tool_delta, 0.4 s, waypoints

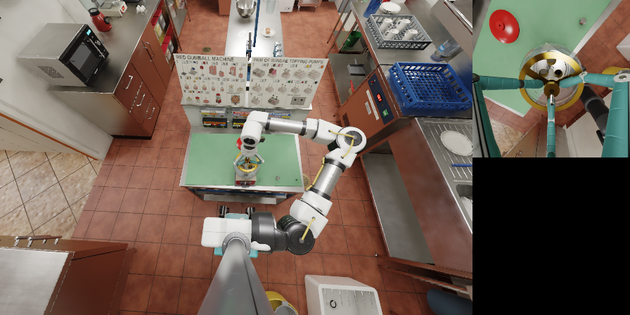R 59 836 339, 0 100 -1, 8 -1 -100, 34, tips 0 -23 167, 20 12 168, -20 12 168. Base. Camera 2026, 0 92 40, 100 0 0

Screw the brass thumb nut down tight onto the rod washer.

R499501500500501368499t500500500i500500500m500500500 B500500500
